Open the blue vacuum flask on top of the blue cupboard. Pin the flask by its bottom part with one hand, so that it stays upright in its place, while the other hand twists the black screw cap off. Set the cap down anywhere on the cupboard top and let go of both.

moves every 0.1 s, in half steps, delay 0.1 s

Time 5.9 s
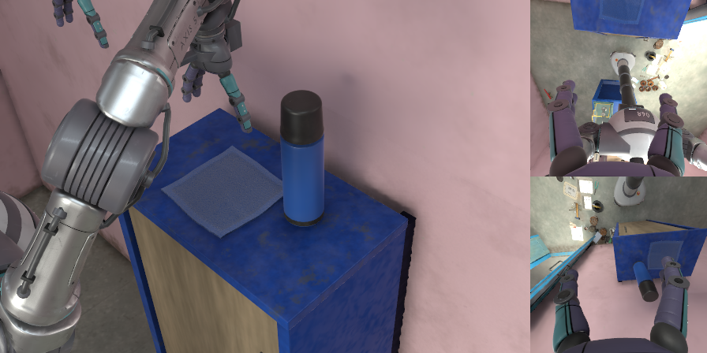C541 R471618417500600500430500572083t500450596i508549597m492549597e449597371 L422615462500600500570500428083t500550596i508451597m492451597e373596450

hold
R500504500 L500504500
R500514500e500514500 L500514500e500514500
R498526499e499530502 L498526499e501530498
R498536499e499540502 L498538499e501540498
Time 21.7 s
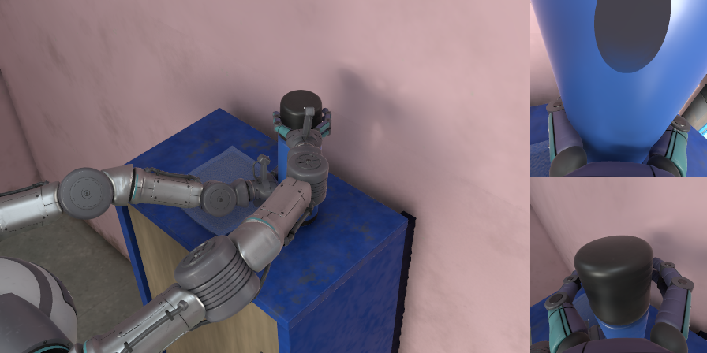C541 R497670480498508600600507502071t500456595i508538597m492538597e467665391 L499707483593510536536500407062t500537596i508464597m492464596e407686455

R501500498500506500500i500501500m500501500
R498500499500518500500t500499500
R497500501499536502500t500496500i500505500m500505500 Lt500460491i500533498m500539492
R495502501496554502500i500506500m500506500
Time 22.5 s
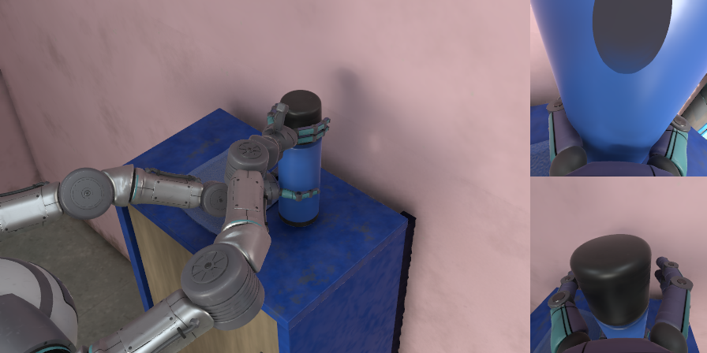C541 R497670480565514575575507434078t500454596i508543597m492543597e466666392 L499707483593510535536500407062t500537596i508464597m492464596e407686455

R496498502496580500500i500496500m500496500
R498500499497558501500t500499500i500496500m500496500
R499500497497534501500i500496500m500496500
R502500497497516501500i500496500m500496500
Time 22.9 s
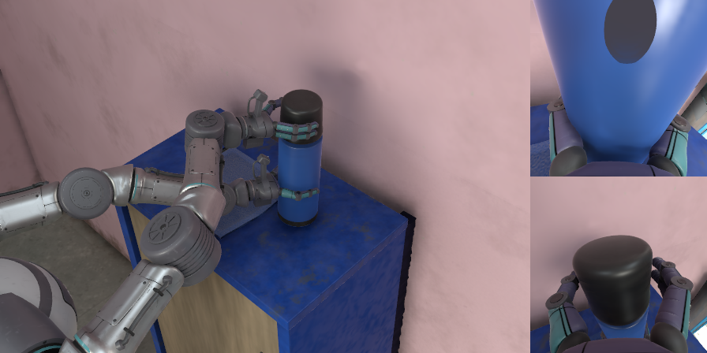C541 R496670480591516539539505408073t500454595i508538597m492538597e452667408 L499707483593510535536500407062t500537596i508464597m492464596e407686455

R503500499500502500500t500511502i500495501m500495501
R503500499502490501500t500528501i500484500m500484500
R504500498503478499500t500543495i500472497m500471497
R505500496504458498500t500548489i500465493m500464493
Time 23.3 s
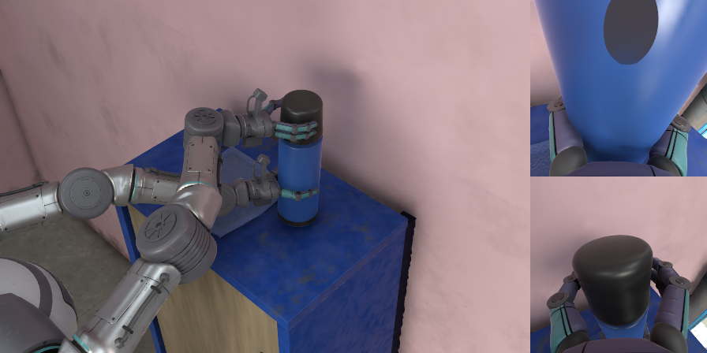C541 R497670480588515545545506411067t500458596i508536597m492536597e455666405 L499707483593510536536500407062t500537596i508464597m492464596e407686455

R506500494504442498500t500546489i500464493
R506500494504430498500t500546487i500463491m500463491
R506500494504424498500t500544488i500464492m500464492
R505502496503422499500t500541491i500467493m500466493
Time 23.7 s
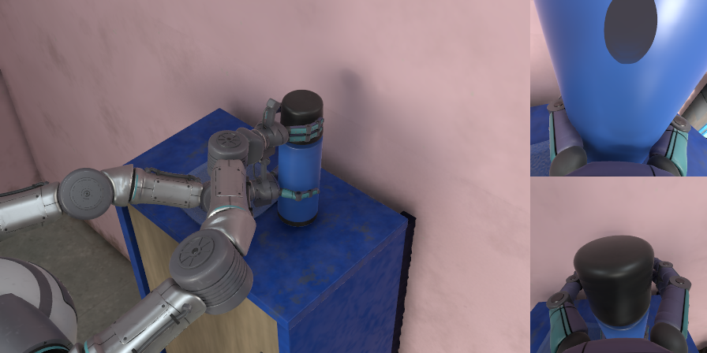C541 R497670480556512582582507443066t500459596i508536597m492536597e468665390 L499707483593510536536500407062t500537596i508464597m492464596e407686455

R504504498503424499500t500537494i500472496m500472496
R506502497507428500500t500531498i500477498m500476498
R507500495507438500500t500520501i500485500m500485500
R505500496504456498500t500505501i500496501m500496501
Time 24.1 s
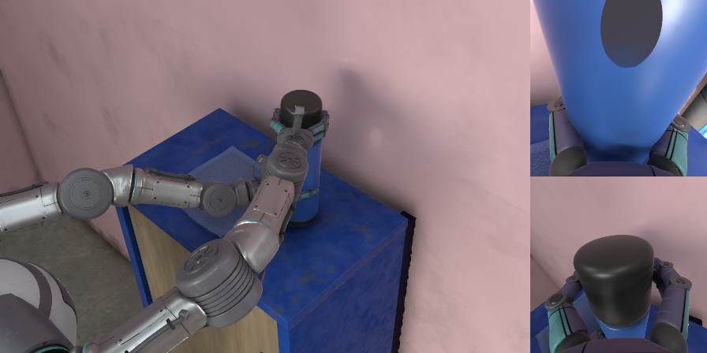C541 R498670480509508599599507491067t500458595i508536597m492537597e467663389 L499707483593510536536500407062t500537596i508464597m492464596e407686455

R501500498501474498500t500499500i500500501m500500501
R499500497500488500500i500501500m500501500
hold
Rt500499500
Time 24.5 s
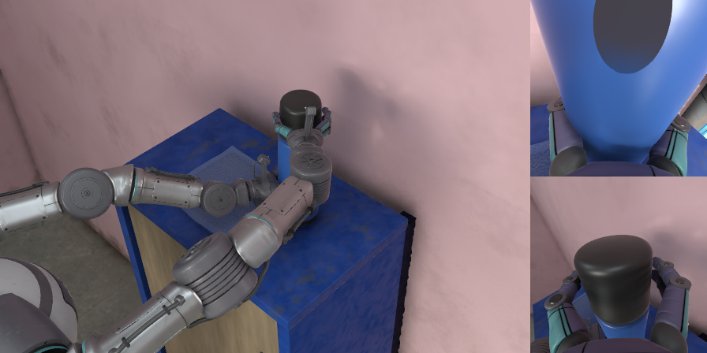C541 R497670480497508600600507503071t500456595i508538597m492539597e466665392 L499707483593510536536500407062t500537596i508464597m492464596e407686455

Rt500497499i500503500m500503500
Rt500494500i500506500m500506500
Rt500497501
Rt500501501m500503500
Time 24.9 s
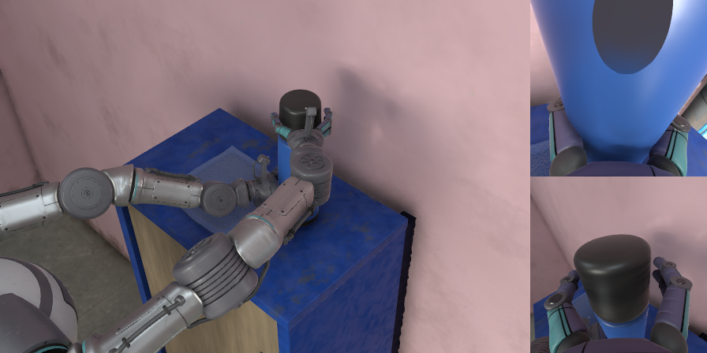C541 R497670480497508600600507503081t500451595i508543597m492544597e466665392 L499707483593510535536500407062t500537596i508464597m492464596e407686455

hold
R498500499497508501500m500499500
R498500499495520501500t500501500
R497498501495540501500t500501500
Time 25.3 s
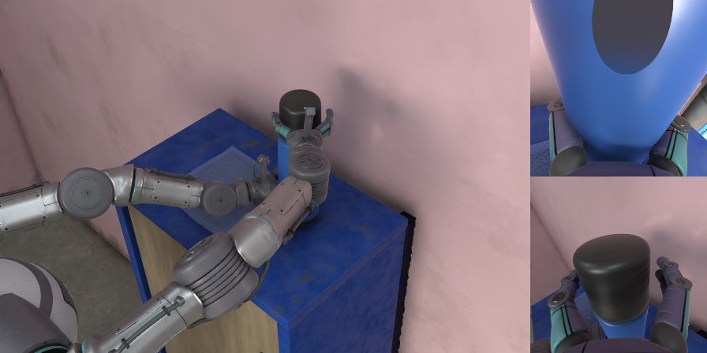C541 R497670480504510599600507495078t500454596i508544597m492544597e467662390 L499707483593510535536500407062t500537596i508464597m492464596e407686455

R495498501491562504500
R492500502486576504500e499498497
R495498501489588503500
R496496502496594500500t500504500i500498499m500498499
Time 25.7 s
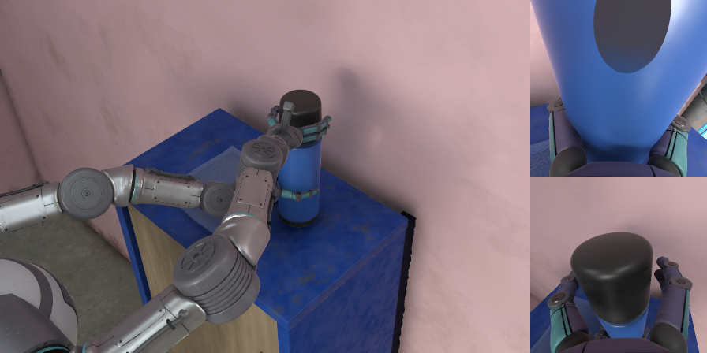C541 R497670480554518582582507444078t500455596i508544597m492544597e465661390 L499707483593510535536500407062t500537596i508464597m492464596e407686455

R498498503499590497500t500505500i500494499m500496499
R497498501500574496500t500505500i500496500m500496500
R498500499499550497500t500500501i500495500m500495500
R501500498499528497500t500505502i500496501m500496501
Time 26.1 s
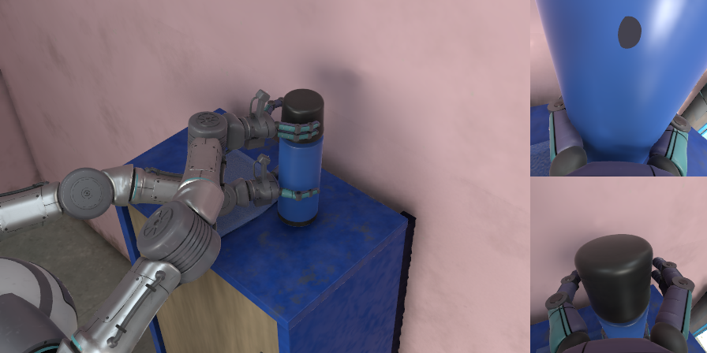C541 R496670480589516542542506409072t500456595i508539597m492539597e451663407 L499707483593510535536500407062t500537596i508464598m492464596e407686455

R502500497499512497500t500521502i500485501m500485501
R504500498500500500500t500538496i500473498m500473498
R504500498500488500500t500548488i500465493m500464493
R504500498503472499500i500465493
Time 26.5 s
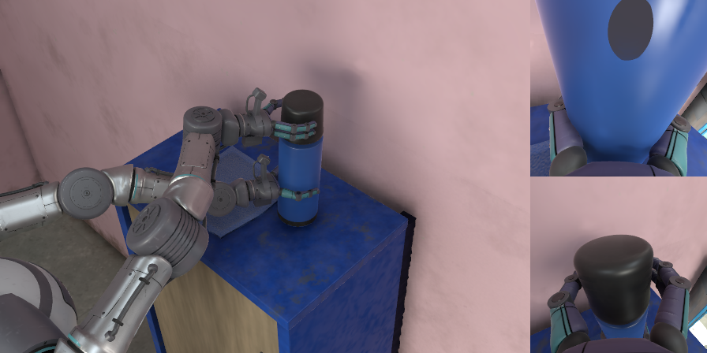C541 R497670480590516541541505409066t500459596i508536597m492536597e451664407 L499707483593510536536500407062t500537596i508464598m492464596e407686455

R505500496504452498500t500546486i500463491m500463491
R506500494504436498500t500545488i500463492m500463492
R506500494504428500500t500542490i500466493m500465493
R506500494504424500500t500538494i500471496m500471496
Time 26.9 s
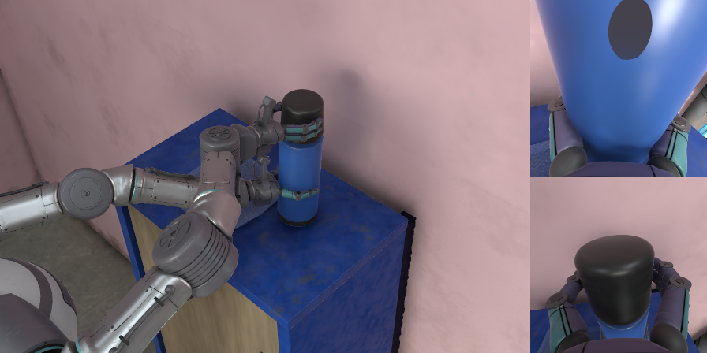C541 R497670480564513575575507434066t500459596i508536597m492536597e464660393 L499707483593510536536501407062t500537596i508464598m492464596e407686455

R505500496504422498500t500533496i500475497m500475497
R505500496504424498500t500528498i500478498m500478498
R505500496505430499500t500525499i500480499m500480499
R503502495505442499500t500513501i500490500m500490500
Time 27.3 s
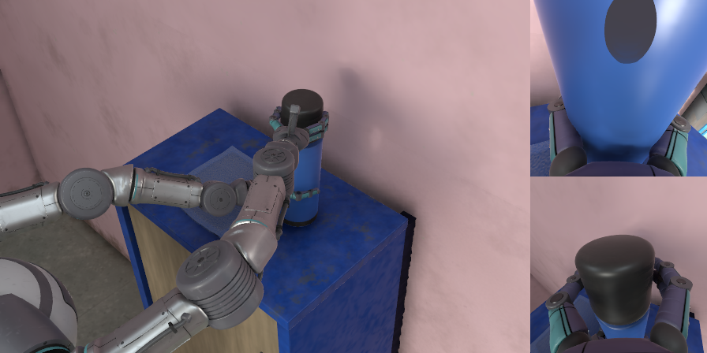C541 R497669480516509598598507483066t500460596i508537597m492537597e469664387 L499707483593510536536500407062t500537596i508464598m492464596e407686455

R502500497503460499500t500500501i500499500m500499500
R501500498500478500500t500499500i500500501m500500501
hold
R499500497500504500500t500501500i500501500m500501500
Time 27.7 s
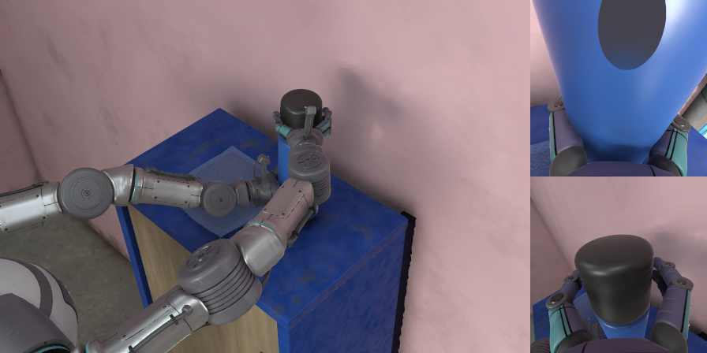C541 R497670480497508600600507502071t500457596i508539597m492539597e468667391 L499707483593510536536500407062t500537596i508464598m492464596e407686455

R498500499496516500500t500499500i500501500m500501500
R496498500490536501500t500496500i500504500m500504500
R495498501485562505500t500495500i500506500m500505500
R492498502484580507500t500498501i500504500
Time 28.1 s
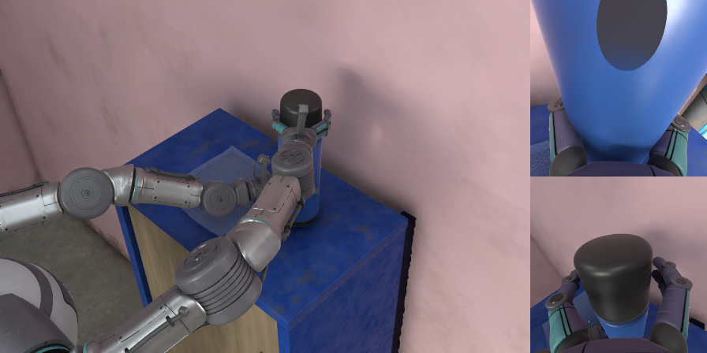C541 R497670480524515596596508474078t500453595i508543597m492543597e466659387 L499707483593510535536500407062t500537596i508464598m492464596e407686455

R494498503487590506500t500501501
R497496501492594502500t500508501i500497500m500496500
R499496502494590499500t500507500i500493500
R497500501496572500500t500501500i500495500m500496500
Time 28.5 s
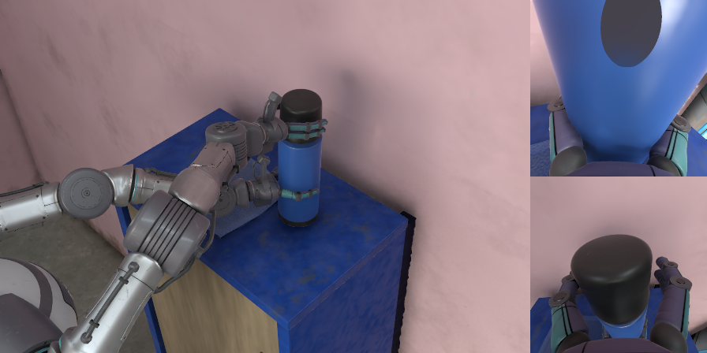C541 R497669480578522558559506419074t500456596i508541597m492541597e449652402 L499707483593510535536500407062t500537596i508464598m492464596e407686455

R497502501497548501500i500497499m500496499
R500502500499528502500i500497499m500496499
R501502498500512500500t500502501i500501500m500501500
R501500498500498500500t500516502i500492501m500492501
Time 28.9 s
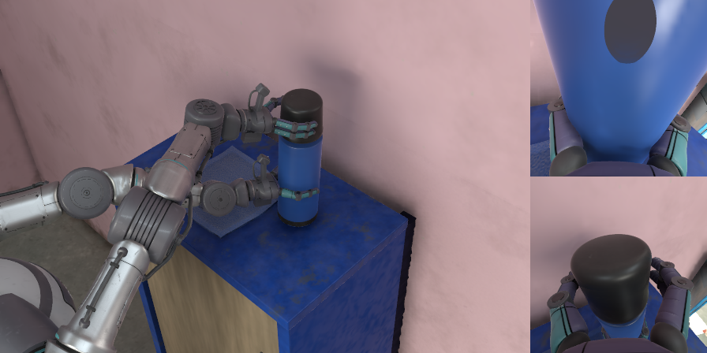C541 R497670480590523537537505407073t500453596i508537597m492538596e443660410 L499707483593510535536500407062t500537596i508464598m492464596e407686455

R502498497501488498500t500535499i500478499m500478499
R505500496503472499500t500549490i500465494m500464494
R505498496504452498500t500547489i500465494m500464494
R506498494504438498500t500548486i500463492m500462492e551460433
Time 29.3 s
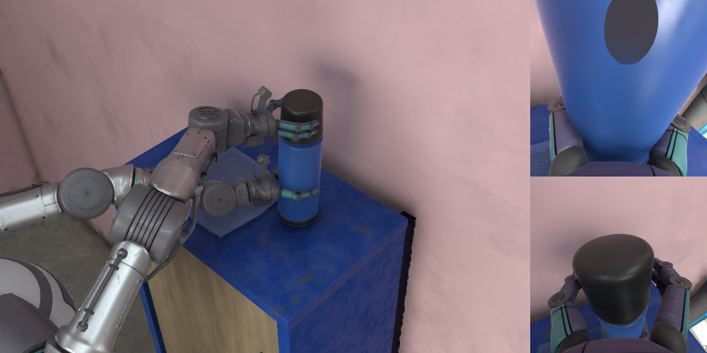C541 R497669480580521556556506417067t500458596i508536597m492536597e448653403 L499707483593510536536500407062t500537596i508464598m492464596e407686455

R504500493504428500500t500547487i500464492m500463492e566484427
R503500495504422500500t500544490i500467494m500466494e574512430
R502498497505422499500t500539493i500471496m500470496
R505496496505426499500t500533496i500475497m500474497
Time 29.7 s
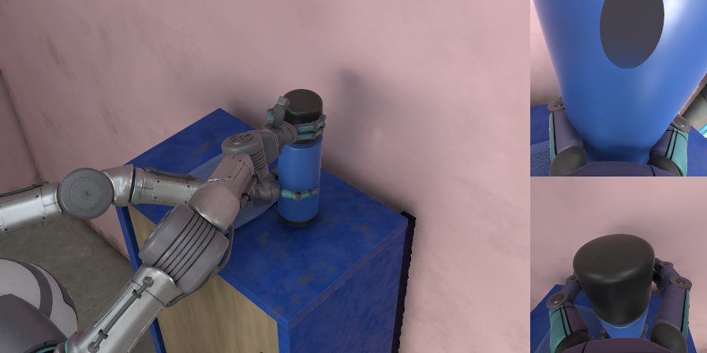C541 R497669480539518590591508459067t500459596i508536597m492537597e462654389 L499707483593510536536500407062t500537596i508464598m492464596e407686455

R506492497505430499500t500528499i500479499m500478499
R505494496504444498500t500524499i500481499m500481499 Li500533497m500537492
R502498497501462498500t500522501i500483500m500483500
R499500497500478500500m500482500
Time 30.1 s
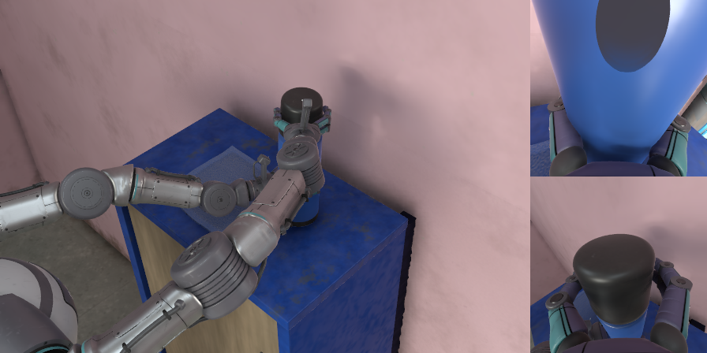C541 R498668480499515599600507500068t500458596i508537597m492537597e466664392 L499707483593510535536500407062t500537596i508464598m492464596e407686455

Rt500524500i500481499m500480499
Rt500528499i500479499m500477499
R501498498t500533496i500475497m500474497
Rt500534496i500474497m500473497
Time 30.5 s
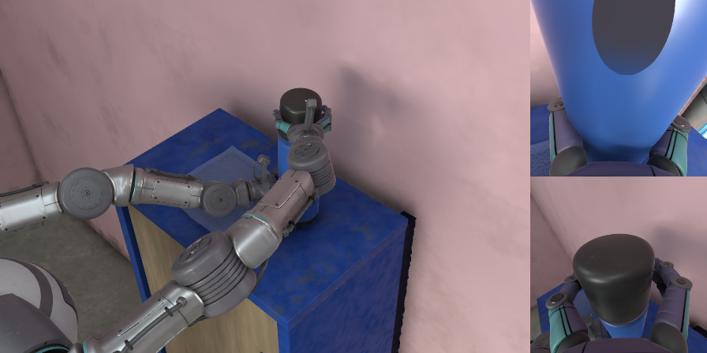C541 R498668480496515599600507503067t500458596i508536597m492537597e466666393 L499707483593510535536500407062t500537596i508464598m492464596e407686455

hold
R499494497t500545490i500465493m500464493
R501484498t500547488i500463492m500462492
R501472498500504500500t500547487
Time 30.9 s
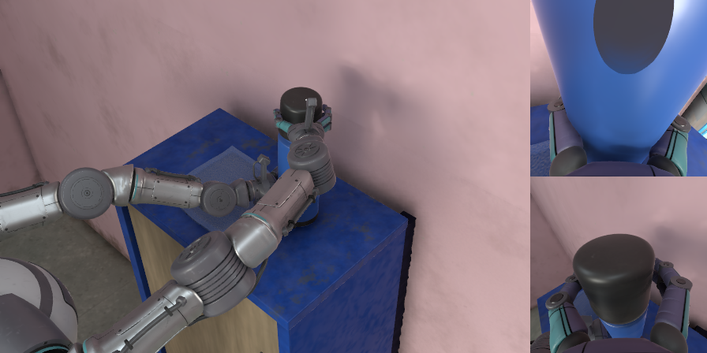C541 R498667480496515599600507503067t500458596i508536597m492537597e465665393 L499707483593510535536500407062t500537596i508464598m492464596e407686455

R501462498500506500500i500463491m500462491
R502458497500508500500
R504454498500508500500
R502456489500508500500
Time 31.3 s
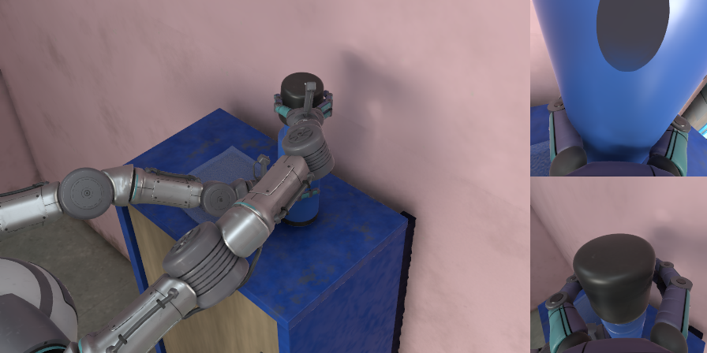C541 R498658479501515599600507498067t500459596i508536597m492537597e463662395 L499707483593510535536500407062t500537596i508464598m492464596e407686455

R498460476500508500500
R496470459500508500500
R495482446500508500500
R491492437498506499500
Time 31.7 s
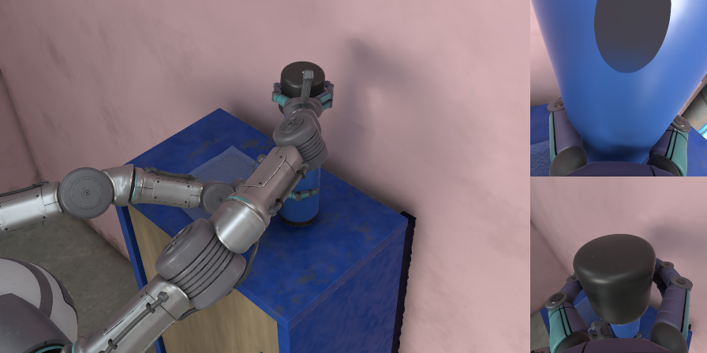C541 R498651471507515599599507492066t500459596i508536597m492537597e464652383 L499707483593510535536500407062t500537596i508464597m492464596e407686455

R488500430498506499500
R485520426498508499500
R485548431497508498500
R486574441495506497500
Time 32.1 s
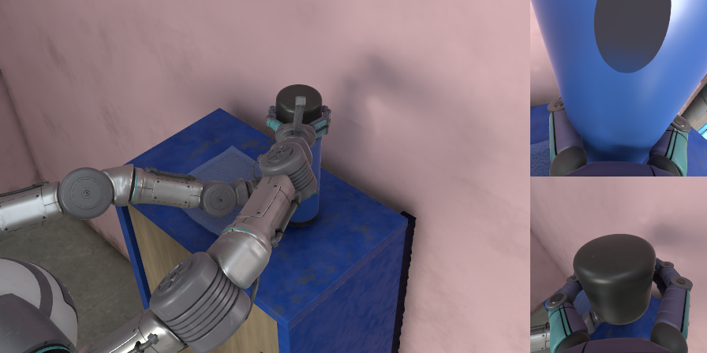C541 R495656456513516598599505485066t500459596i508536597m492537597e466648363 L499707483593510535536500407062t500537596i508464597m492464596e407686455

R488596453495506497500
R489610468495504497500
R492616479495502497500
R494618487495502497500
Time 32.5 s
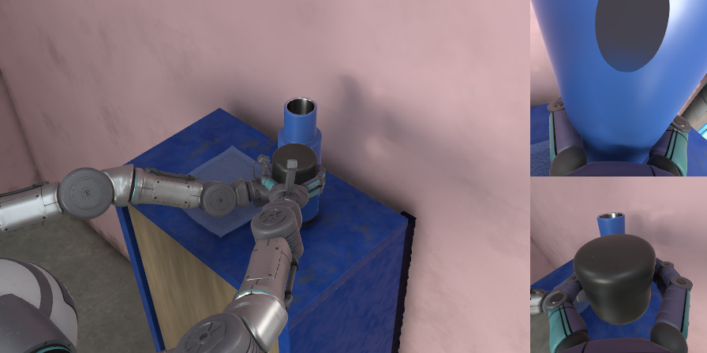C541 R493679448517520597598502482066t500459596i508536597m492537597e473662353 L499707483593510535536500407062t500537596i508464597m492464596e407686455

R496618495497500498500
R498614499497500498500
R500606500
R499592502498500499500
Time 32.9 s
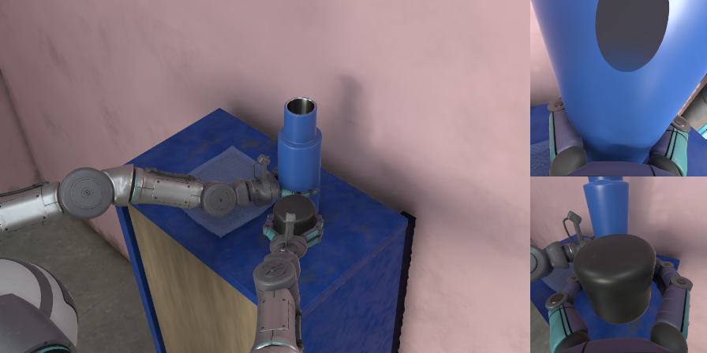C541 R493704447518521596598500481066t500459596i508536597m492537597e478682352 L499707483593510535536500407062t500537596i508464597m492464596e407686455

R499576502
R499558502
R499542502
R499526502
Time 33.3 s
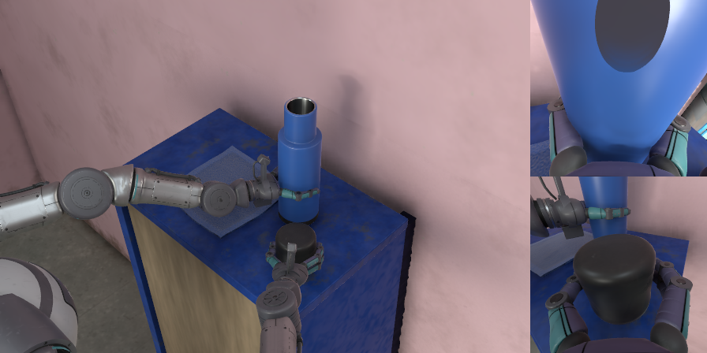C541 R493717448518522596598500481066t500459596i508536597m492537597e477694353 L499707483593510535536500407062t500537596i508464597m492464596e407686455

hold
hold
hold
R498502499
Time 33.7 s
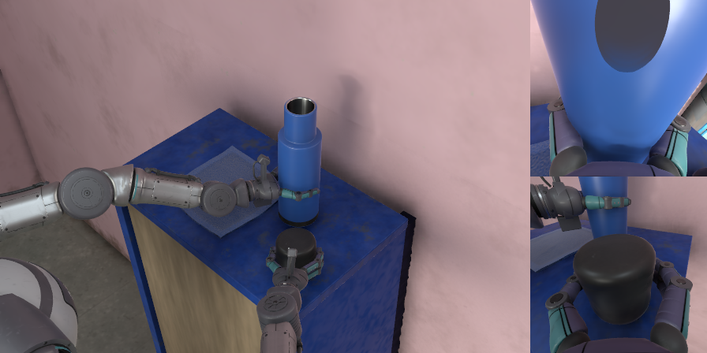C541 R493719448518522596598500481066t500459596i508536597m492537597e477695354 L499707483593510535536500407062t500537596i508464597m492464596e407686455

R498506499
R500510500
R500510500
R500512500
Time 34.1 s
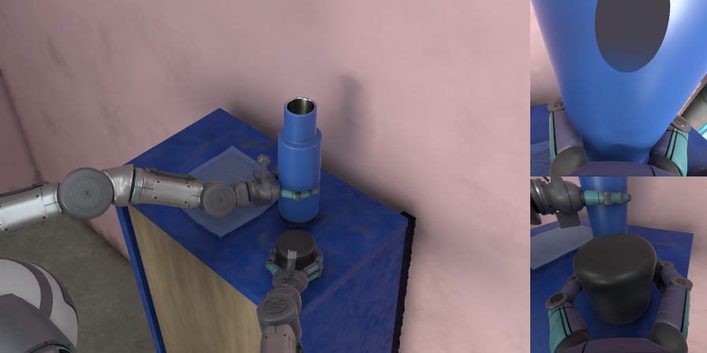C541 R493720448518522596598500481066t500459596i508536597m492537597e477696354 L499707483593510535536500407062t500537596i508464597m492464596e407686455

R500500500500500500500
hold
hold
hold
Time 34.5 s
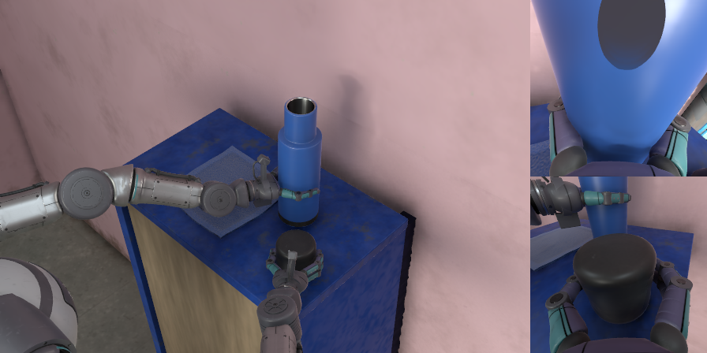C541 R493720448518521596598501481066t500459596i508536597m492537597e477696353 L499707483593510535536500407062t500537596i508464597m492464596e407686455

hold
hold
Rt500545488i500464492m500463492 Lt500461492i500532498m500535493
Rt500524500i500482500m500481500 Lt500480500i500516501m500518500
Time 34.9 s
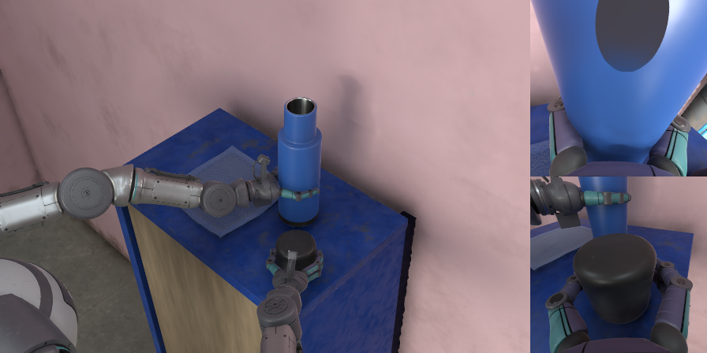C541 R493720448518521596598500481067t500459596i508536597m492537597e477696354 L499707483593510535536500407062t500537596i508464598m492464596e407686455

Rt500499500i500500501m500500501 Lt500501500i500500501m500500501
Ri500501500m500501500
Li500500501m500499500
Rt500501500i500500499m500500499 Lt500498501i500501500
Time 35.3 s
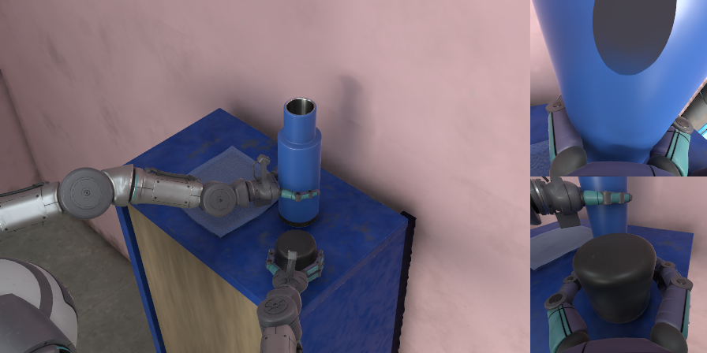C541 R493720448518522596598500481071t500456595i508539597m492539597e477696354 L499707483593510535536500407069t500541595i508461598m492462597e407686455

Rt500499500i500501500m500501500 Lt500499501i500501500m500499500
Rt500495499i500505500m500505500 Lt500503501i500497501m500495500
Rt500493499i500508500m500508500 Lt500506501i500492500m500491500
Rt500497500i500506500m500506500 Li500491499
